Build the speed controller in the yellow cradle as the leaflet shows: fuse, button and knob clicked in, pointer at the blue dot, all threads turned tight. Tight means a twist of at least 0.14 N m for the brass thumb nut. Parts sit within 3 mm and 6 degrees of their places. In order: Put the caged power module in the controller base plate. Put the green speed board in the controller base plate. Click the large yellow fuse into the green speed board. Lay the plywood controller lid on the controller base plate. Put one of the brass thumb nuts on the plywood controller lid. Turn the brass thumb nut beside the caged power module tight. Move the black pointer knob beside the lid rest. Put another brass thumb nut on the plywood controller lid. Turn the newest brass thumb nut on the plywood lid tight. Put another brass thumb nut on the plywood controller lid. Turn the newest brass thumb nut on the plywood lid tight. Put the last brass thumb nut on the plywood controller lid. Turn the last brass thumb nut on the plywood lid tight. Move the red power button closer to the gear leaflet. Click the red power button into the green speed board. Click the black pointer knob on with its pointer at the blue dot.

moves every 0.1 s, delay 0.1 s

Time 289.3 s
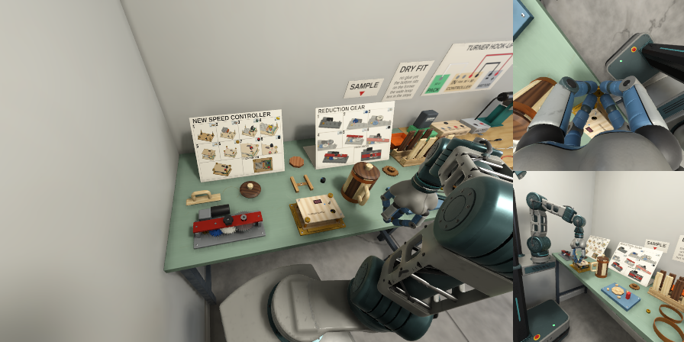C546 R605639333500600500409500458014t500484658i516500657m500517658r483500658e565552276

R457498517500475500500
R457502523500481501500
R460505527500488501500
R467506526500494501500
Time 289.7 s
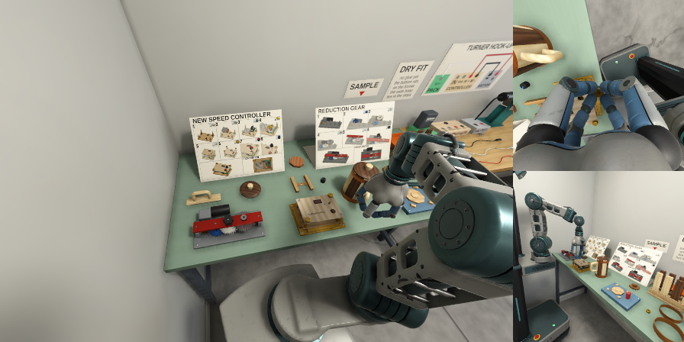C546 R588638339501600500430501429014t500484658i516500657m500517658r483500658e563552274

R475506522
R486508513
R495510505
R499507501
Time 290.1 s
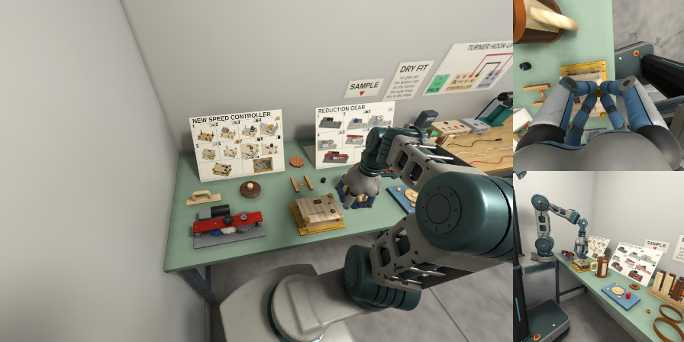C546 R577641348500600500434500425014t500484658i516500657m500517658r483500658e563552281

Rm499486493
hold
Rm499486493
Rm499486493
Rm499486493
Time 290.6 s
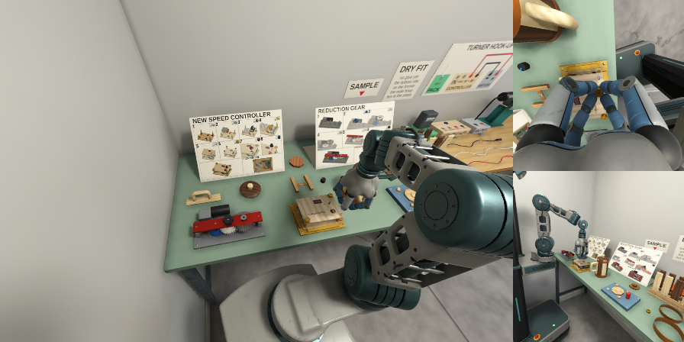C546 R577643348500600500433500425014t500484658i516500657m500517658r483500658e563552282

Rm499486493
Rm499486493
R500501500m499486493
R500507500m499486493
R501513500m498486493
R501519499m498486493
R500522499m498486493
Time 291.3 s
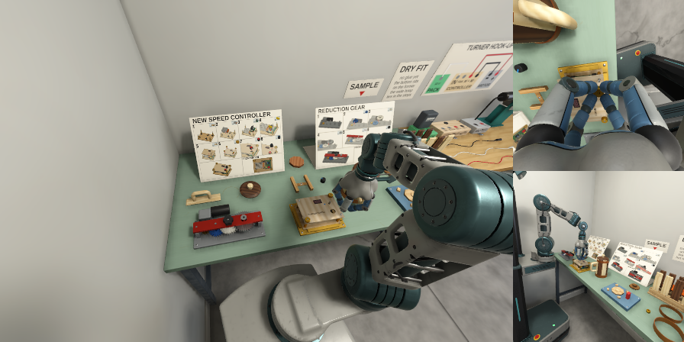C546 R577646348500600500434500425014t500484658i516500657m500517658r483500658e563552283

R500519500m498486493
R500514500m498486493
R500508500m498486493
R500505500m498486493
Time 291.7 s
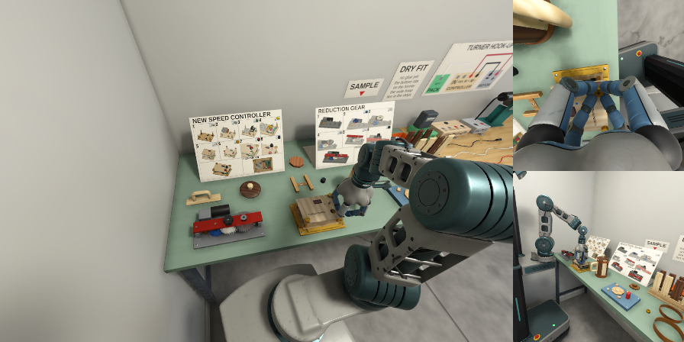C546 R577654348500600500433500425014t500484658i516500657m500517658r483500658e564552287

R500503500m498486493
R500503500m498486493
Rm498486493
Rm498486493
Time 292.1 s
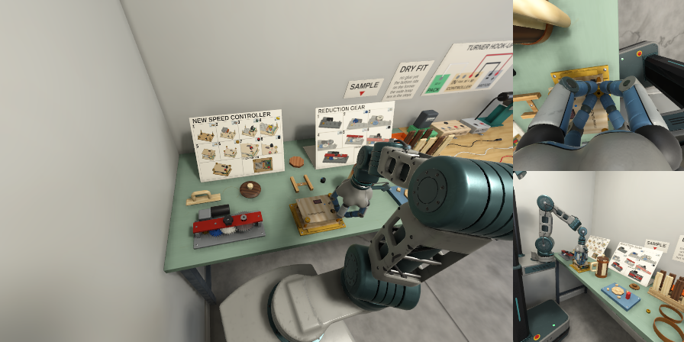C546 R577655348500600500433500425014t500484658i516500657m500517658r483500658e564552288

Rm498486493
Rm498486493
Rm498486493
R500501500m498486493
R500502500m498486493
R500503500m498486493
R500503500500504500500m498486493
R500502500500522500500m498486493
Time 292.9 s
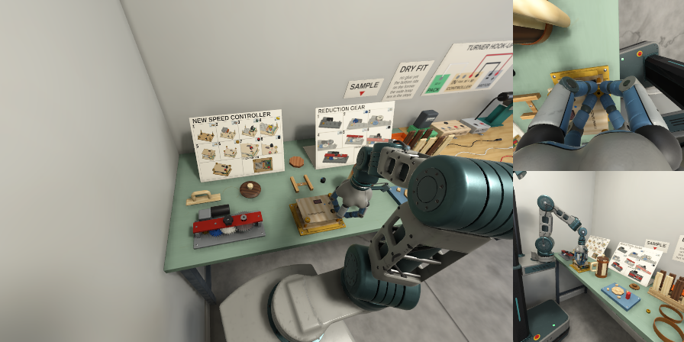C546 R577656348500600500433500425014t500484658i516500657m500517658r483500658e564552289

R500500500500541500500m498486493
R500501500500551500500m498486493e500500500
R499501500500554500500m498486493
R500500500500554500500m498486493
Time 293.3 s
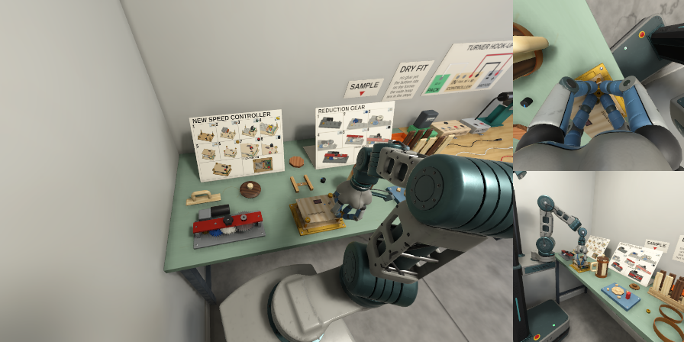C546 R577656348500600500406500466014t500484658i517500657m500517658r483500658e564552289

R500501500499554500500m498486493
R500501500500553500500m498486493
R500501500500553500500m498486493
R500501501500554500500m498486493
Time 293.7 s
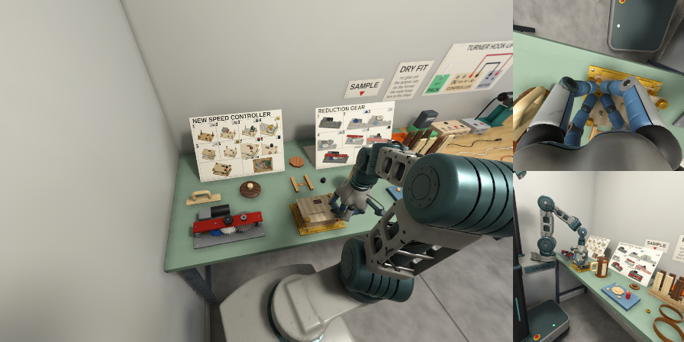C546 R577656348500600500410500543014t500484658i517500657m500517658r483500658e563552289

R500501501500554500500m498486493e499500503
R500500501500553500500m498486493
R500501501500553500500m498486493
R500501501500554500500m498486493
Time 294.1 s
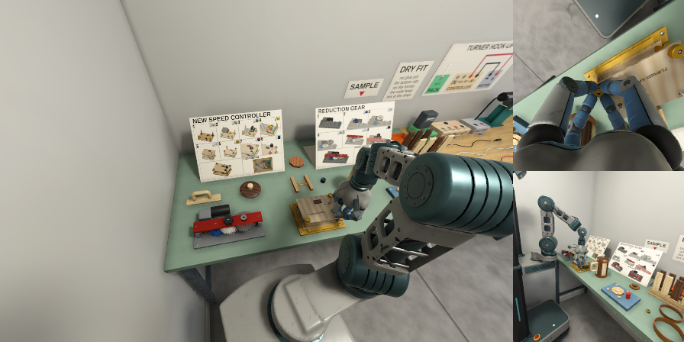C546 R577657348501600500467500594014t500484658i517500657m500517658r483500658e561552290

R500501500500554500500m498486493e500500501
R500501500500553500500m498486493
R501501500501553500500m498486493e502500500
R500501500501553500500m498486493
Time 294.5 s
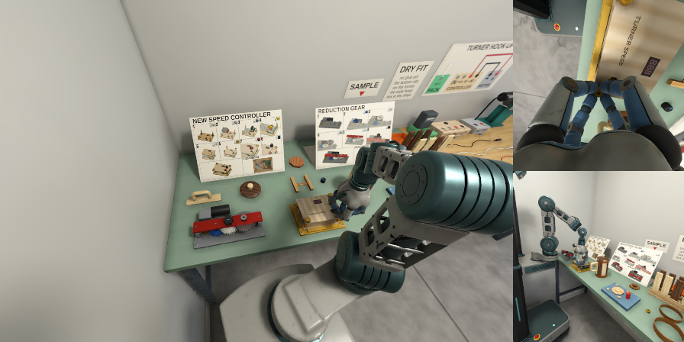C546 R577657348501600500543500590014t500484658i517500657m500517658r483500658e560552291

R501500500501553500500m498486493e501500500
R501501500500554501500m498486493
R501501500500554501500m498486493e500500501
R500501500500554500500m498486493e502500500
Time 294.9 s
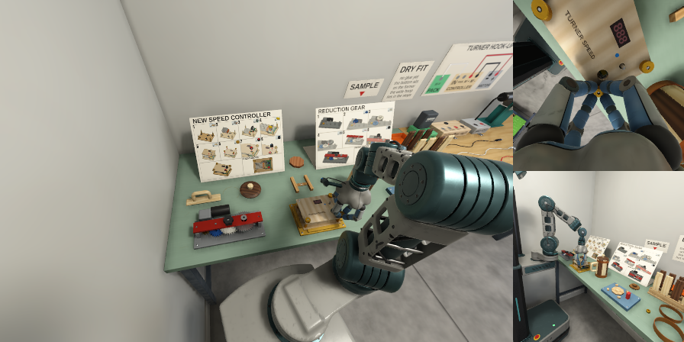C546 R577657348500600500594500533014t500484658i517500657m500517658r483500658e560552290

R500501500500553500500i489500495m498486494
R501501500500553500500m498486493e500500500
R500501500500554500500m498486493
R501501499500554500500m498486493e501500499
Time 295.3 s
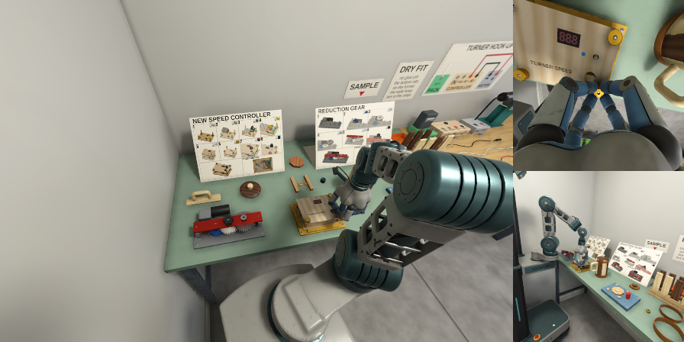C546 R577657348500600500590500457014t500484658i517500657m500517658r483500658e560552290

R500501499500553500500m498486493
R500501499500553500500m498486493e498500500
R500501499500550500500m498486493
R500501499500532500500m498486493
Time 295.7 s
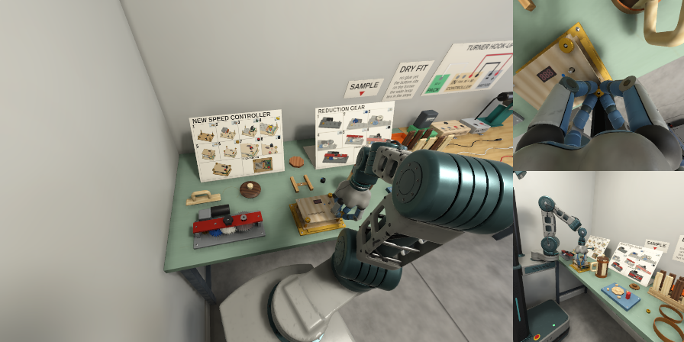C546 R577657348500600500533500406014t500484658i517500657m500517658r483500658e559552290

Rm498486493
Rm498486493
Rm498486493
Rt500507497i492500496m498490495r511500495
Rt500502499i497500499m499496499r504500499
Rt500499500i501500500m500501500r499500500
Rt500497500i503500500m500503500r497500500
Rt500495500i505500500m500505500r495500500
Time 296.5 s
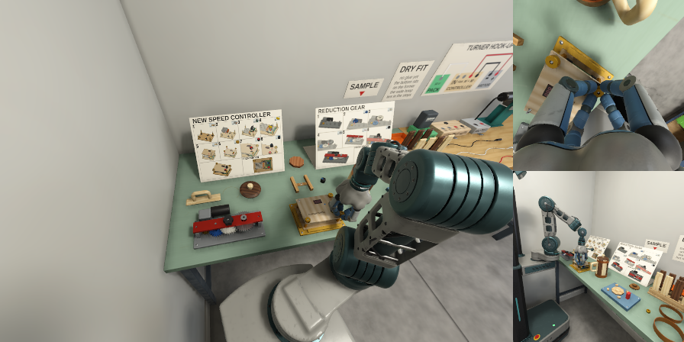C546 R577657348500600500505500400016t500483658i518500658m500518658r482500658e558552291

R500501500500500500500t500492499i508500499m500508499r492500499
Ri505500500m500505500r495500500
Rt500497500m500502500
R500499500500496500500
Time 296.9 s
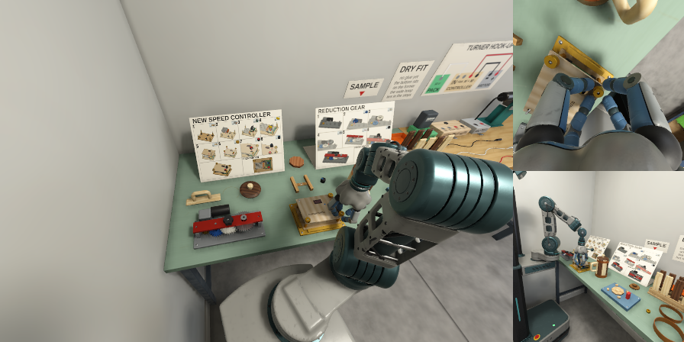C546 R577657348500600500505500400030t500475657i524500657m500524658r476500658e558552291

R500499500500478500500t500501500
R500500500500459500500
R500500500500449500500i499500500
R500500500500447500500
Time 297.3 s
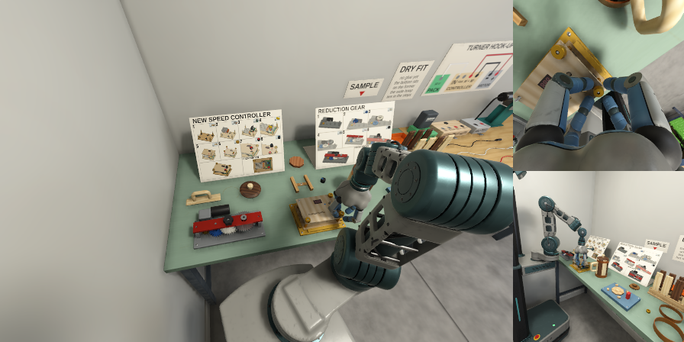C546 R577657348500600500535500406030t500475658i525500657m500524658r475500658e559552290

R500500500500447500500e509500498
R500500500500447500500
R500500499500447500500
R500500500500447500500
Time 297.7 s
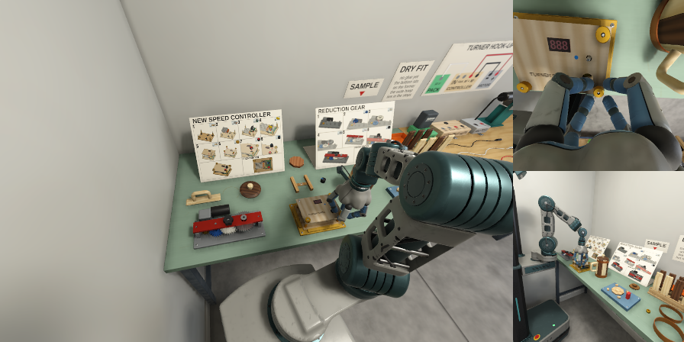C546 R577657348500600500591500458030t500476657i524500657m500524658r475500658e562552290

R500500500500447500500
R500500500500447500500
R500500501500447500500
R500500501500447500500
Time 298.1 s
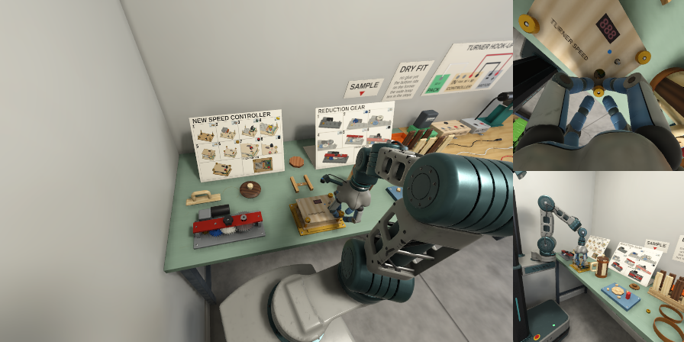C546 R577657348500600500594500534030t500476657i524500657m500524658r475500658e563552289

R500500500500447500500
R500500499500447500500
R500500500500447500500
R500500500500447500500
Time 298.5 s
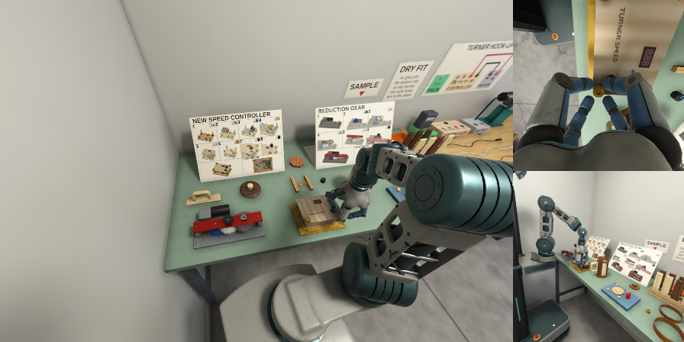C546 R577657348500600500543500590030t500476657i524500657m500524658r475500658e564552289

R500500500500447500500
R500500500500447500500
R500500500500447499500
R500500500500447499500
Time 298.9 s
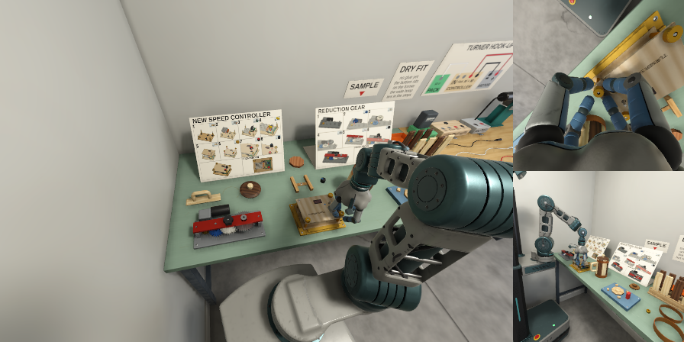C546 R577657348500600500467500594030t500476657i524500657m500524658r475500658e565552289

R500500500500447500500
R500500500499447500500
R500500500500447500500
R499500500500447500500
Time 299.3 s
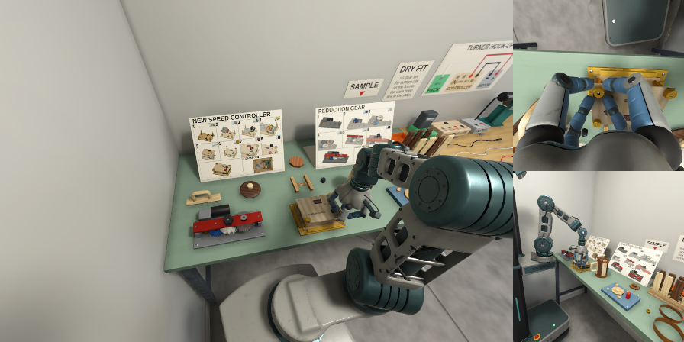C546 R577657348500600500410500544030t500476657i524500657m500524658r475500658e565552289

R500500500500447500500
R500500500500450499500
R500500500500469500500
R500499500500488500500
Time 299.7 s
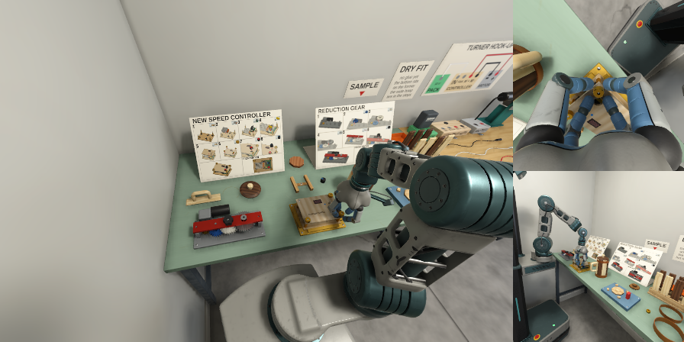C546 R577657348500600500405500469030t500476657i524500657m500524658r475500658e566552289

hold
hold
Rt500505500i495500500m500494500r506500500
hold
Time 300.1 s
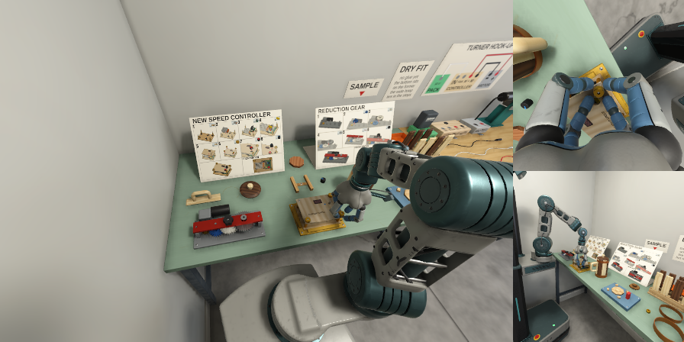C546 R577657348500600500409500459029t500476657i524500657m500524658r475500658e566552289

Rt500505500i495500500m500494499r507500499
Rt500505500i495500500m500494499r507500499
Rt500505500i495500500m500494500r506500500
Rt500503500i499500500m500499500r501500500
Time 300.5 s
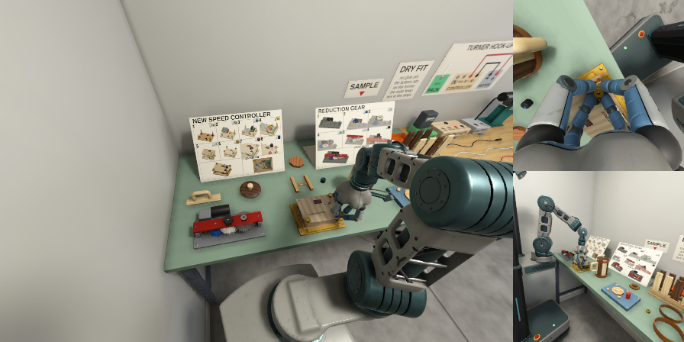C546 R577657348500600500409500459017t500482658i518500658m500518658r482500658e566552289

Rt500503498i495500497m500495497r505500497
Rt500505496i490500494m500490494r510500494
R500501500500504500500t500507495i487500493m500486492r514500492e503501498
R500500500500522500500m500487493r513500493
